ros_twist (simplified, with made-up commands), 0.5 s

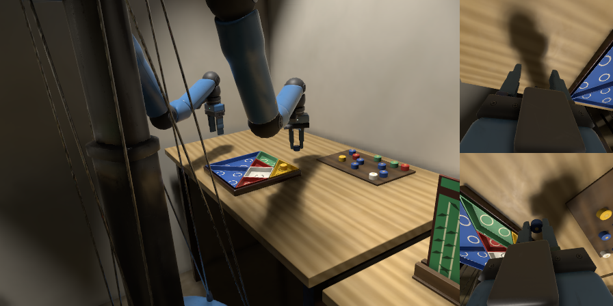R 551 -158 74, 1 0 -100, 47 -88 1, 25. L 541 219 109, 0 0 -100, -43 -90 0, 60. Base. Camera -586 -640 485, 77 55 -33, 55 -83 -9

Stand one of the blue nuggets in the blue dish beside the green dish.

right_twist: {linear: {x: -0.178, y: 0.210, z: -0.009}, angular: {x: 0.00, y: 0.00, z: 0.04}}
right_gripper: {position: 0.023}
left_twist: {linear: {x: 0.000, y: 0.000, z: 0.000}, angular: {x: 0.00, y: 0.00, z: 0.00}}
left_gripper: {position: 0.060}
cmd_vel: {linear: {x: 0.000, y: 0.000}, angular: {z: 0.000}}
